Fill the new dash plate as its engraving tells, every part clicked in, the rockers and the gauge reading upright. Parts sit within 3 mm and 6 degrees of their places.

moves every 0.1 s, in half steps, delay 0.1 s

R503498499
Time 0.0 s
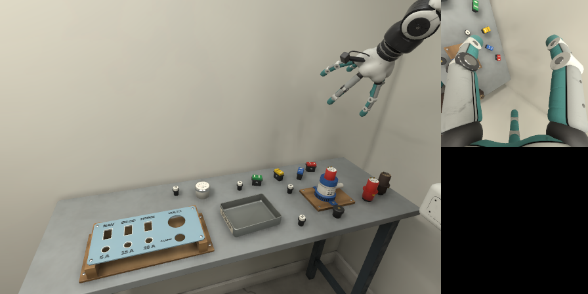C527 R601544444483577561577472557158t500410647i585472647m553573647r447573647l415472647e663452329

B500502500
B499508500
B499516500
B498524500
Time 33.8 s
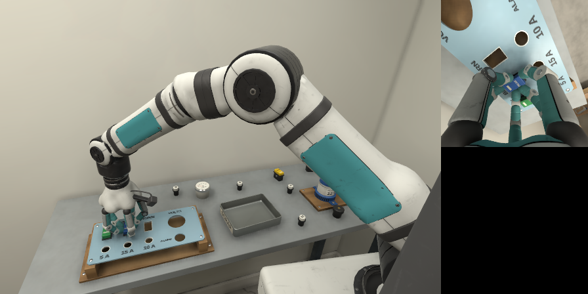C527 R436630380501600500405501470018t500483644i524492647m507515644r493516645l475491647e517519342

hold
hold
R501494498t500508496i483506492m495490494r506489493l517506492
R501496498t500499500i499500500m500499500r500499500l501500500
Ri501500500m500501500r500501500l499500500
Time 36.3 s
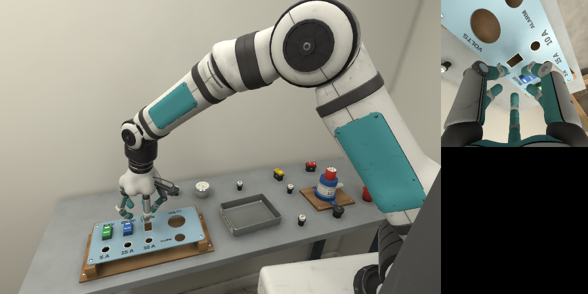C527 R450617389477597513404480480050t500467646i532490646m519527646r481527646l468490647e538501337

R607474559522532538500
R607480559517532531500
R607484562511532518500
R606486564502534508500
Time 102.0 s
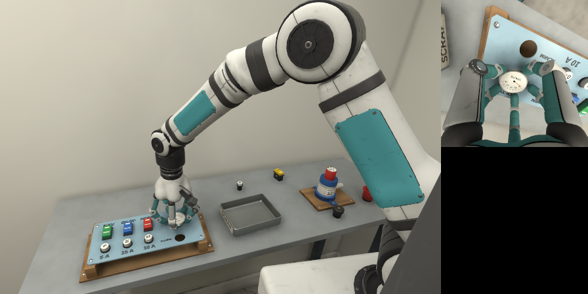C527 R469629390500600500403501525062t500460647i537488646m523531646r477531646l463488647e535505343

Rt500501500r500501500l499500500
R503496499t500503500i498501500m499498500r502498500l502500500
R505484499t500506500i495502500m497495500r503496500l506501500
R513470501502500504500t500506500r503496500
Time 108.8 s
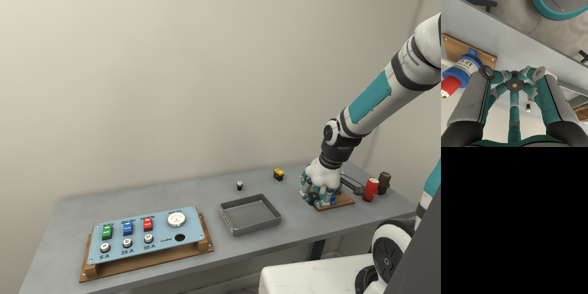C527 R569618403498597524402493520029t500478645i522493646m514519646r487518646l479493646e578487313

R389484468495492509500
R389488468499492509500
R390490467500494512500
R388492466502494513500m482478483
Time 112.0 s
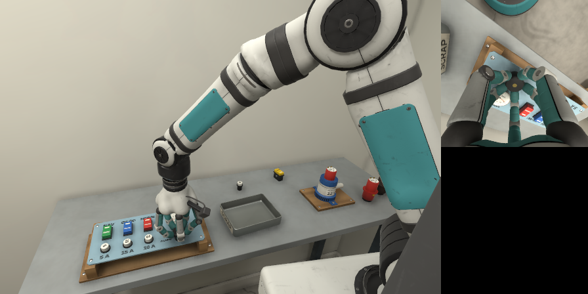C527 R474628375501600500400501505029t500478646i522493646m514519646r487518646l479493646e540499335

R501514498t500514493i478508487m486482488r514482487l521507488
Rt500505498i492503497m495494497r505494497l508503497
Rt500499500i500500501m500501500r500501500l500500501
Ri501500500l499500500
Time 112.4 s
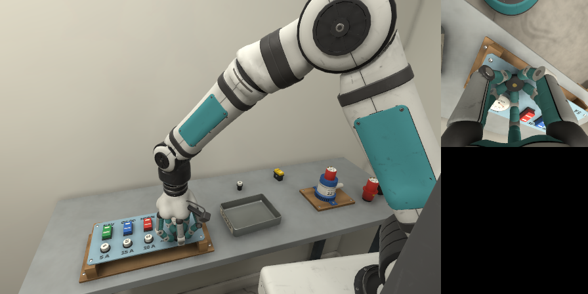C527 R474630375500600500400500505032t500476646i523492647m514519647r486519647l478493647e539500336

Rt500500499m500500499r500500499
Rt500500499i501500499m500500499r500500499l499500499
Rt500498499i502500499m501502499r499502499l498500499
Rt500494500i506499499m503505500r496506500l493498499
Rt500493501i506499500l493498500
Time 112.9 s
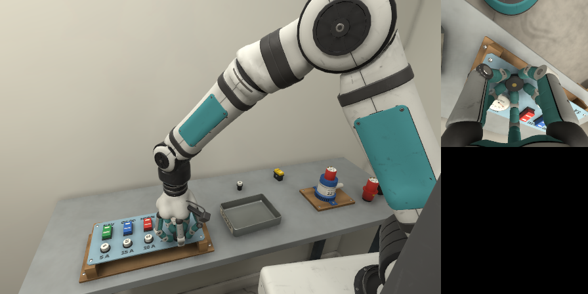C527 R474630375500600500400500505038t500473646i525491646m516522646r485522646l475492646e539500336

R501498498t500496501r497504501
Ri502499501l498499501
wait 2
Rl501500500
hold
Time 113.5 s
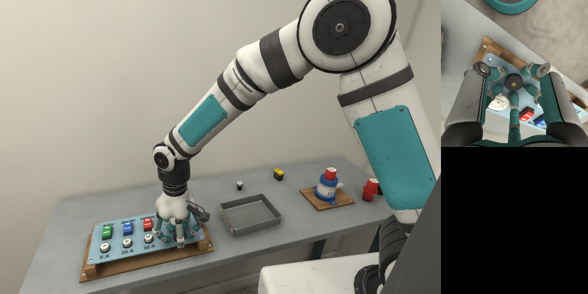C527 R473630375500600500400500505046t500469647i530490647m518525646r482525647l470490647e539500336

R504500500
hold
Rr500499500
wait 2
R503496499
R503494499t500502500i498501499m500499500l501500500
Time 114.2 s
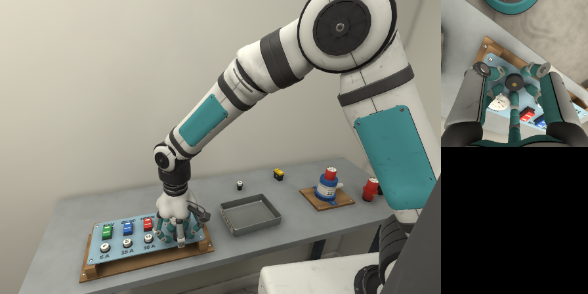C527 R474630375500600500400500505046t500469647i530490647m518525646r482525647l471491646e540500336

Rt500505500i494502500m498496501r499500500l505502500
Rt500508500i491503500m496494500l508503500
R501498498t500510500i490504500m494492500r500501500l510503500
Rt500511500i489504500m493491500l511504500
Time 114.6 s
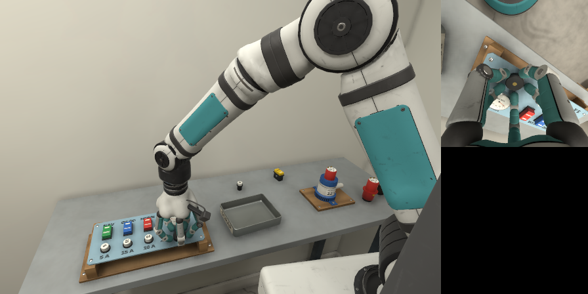C527 R474630375500600500400500505038t500475647i524492647m515520647r481525647l477493647e540500336

Rt500501499i497501499m497496500r501499500l502501499
Rt500514491i478506486m488483487r513482490l521506486
Rt500527480i462511468m478468469r523468475l538511468
Rt500535472i455514455m473462455r527463462l546514454
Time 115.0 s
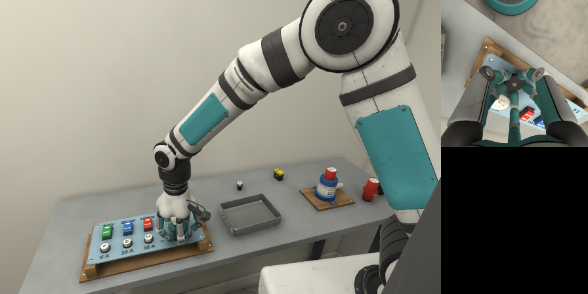C527 R474630375500600500400500505028t500478646i521494646m513519646r487518643l478493646e540500336

R500506500t500534474i456513457m474462457r522469469
R500512500t500533475i456513458m475463458l545514456
R500518500i457513459m475463460l545514457
R500524500
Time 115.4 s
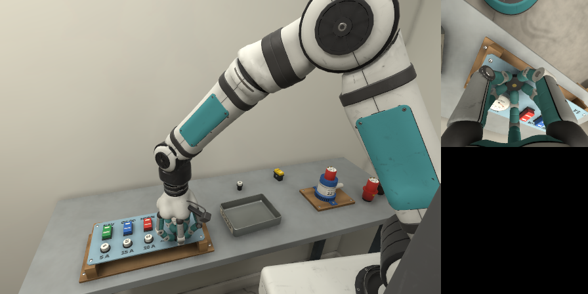C527 R474630375500600500400500505027t500479645i520494646m512518645r487517642l479493646e539500336

Rr523469468l544515458
hold
R500508500
R502498501
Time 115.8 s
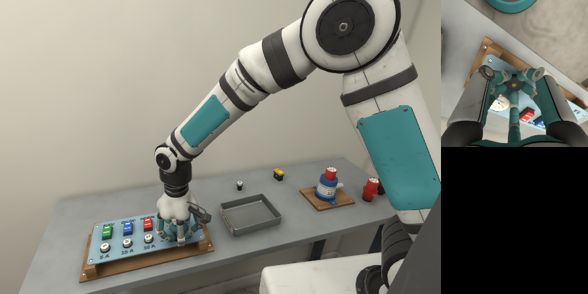C527 R474631375499600501400499505027t500478645i520494646m512517645r487517642l479492646e539500336

R500492500
R500488500
hold
Rt500528479m475466462l542514460
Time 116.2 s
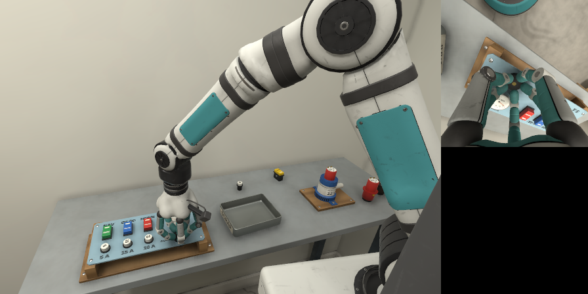C527 R474629375500600500400500505023t500483643i518494645m511516645r487517643l480493645e540499335

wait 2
R499496502t500525481i462512465m477468466r522471471l540514464
R499498502t500512492i477507483m486481484r513482487l525509483
Rt500496501i499500498m499499498r501499500l502501497
Rt500489504i508497502m505507502r496506504l493498501
R500500500t500488504i510497502m506508502r495507504l492498501
Rt500488505i510497503m506509504l491499503
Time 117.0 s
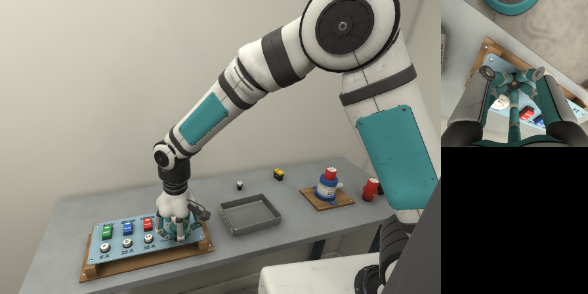C527 R474629375500600500400500505030t500477645i521493645m513518645r486519645l478492645e540500336

R503500499t500495501i505499501m502503501r498503501l496500501
Rt500501500i501500500
R503496499i499501500l501500500
R503486499r501500500
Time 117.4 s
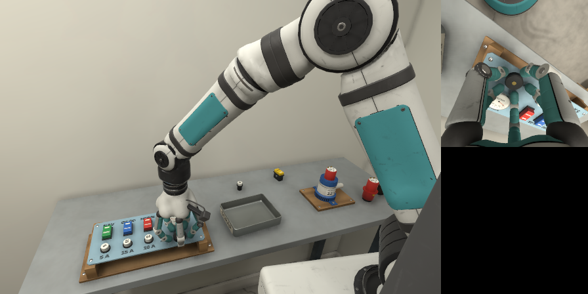C527 R474630375500600500400500505042t500471647i528491647m517523647r483523647l472492646e540500336

R503472499501500503500t500498500i501500500m501502500r499501500l499499500
R503450499505500507500t500494500i505498500m503504500r497504500l495498500
R504430498510500515500t500491500i508497500m505507500r495507500l492497500
R505416496514500524500t500490500i510496500m506509500r494509500l489497500
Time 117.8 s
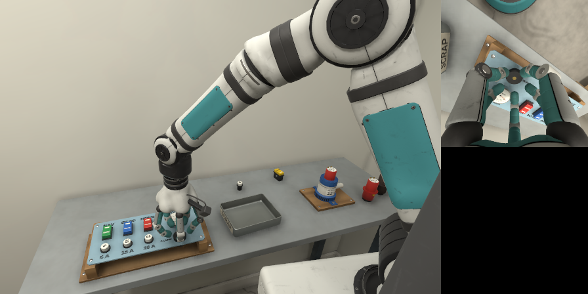C527 R474622375496600502400496505047t500468647i530491647m518525646r482525647l470490647e548495331

R505408496518500529500t500489500i511496500m507510500r493510500l489496500
R505406496520500533500t500489500i511496500m507510500r493510500l488496500
R505410496520500533500t500489500i512496500m507510500r493510500l489496500
R505422499516500528500t500489500i512496500m507510500r493510500l489496500
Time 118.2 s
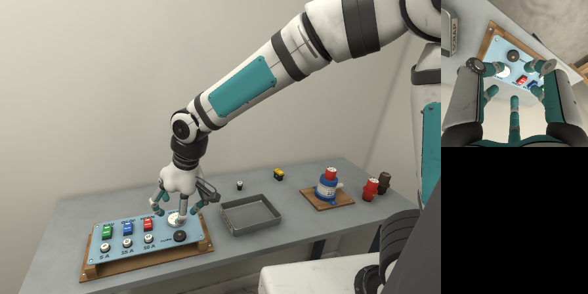C527 R474602375473595516404472503074t500455647i542486647m526536647r474536647l458486647e568488319

R504436498512500523500t500489500i511497500m507509500r493509500l489497500
R503454499510500515500
R503472499505500507500
R502488501l498499500
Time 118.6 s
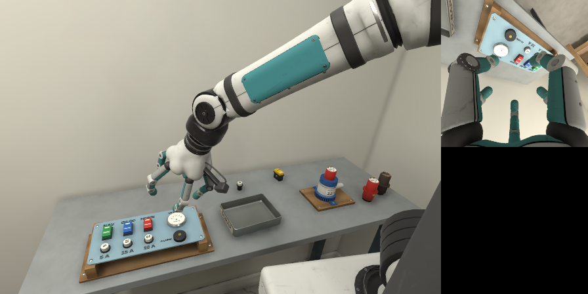C527 R474589375460588524409458500097t500443647i554483647m533546647r467546647l446483647e578487313

hold
hold
hold
hold
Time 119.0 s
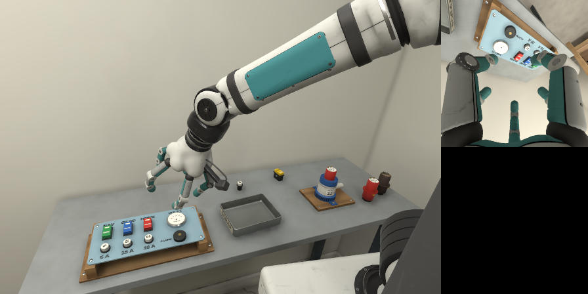C527 R474588375459588524409458500099t500442647i554482647m534546647r466546647l445482647e578487313

hold
hold
hold
hold
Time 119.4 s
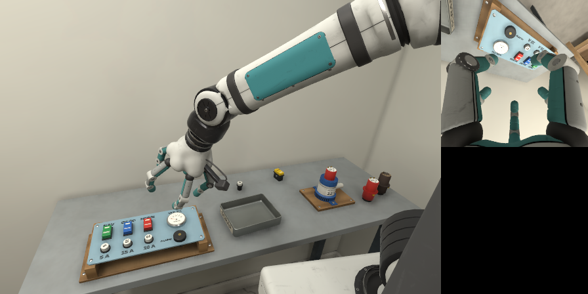C527 R474588375459588524409458500099t500442647i554482647m534546646r466546647l445482647e578487313

hold
hold
hold
hold
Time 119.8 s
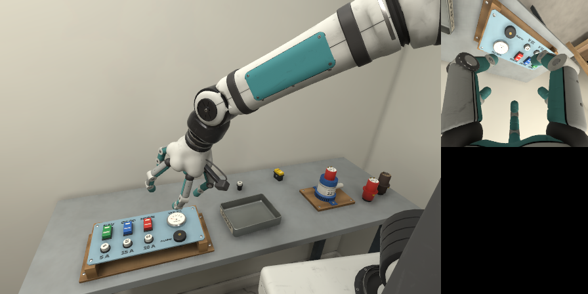C527 R474588375459588524409458500099t500442647i554482647m534546646r466546647l445482647e578487313

done
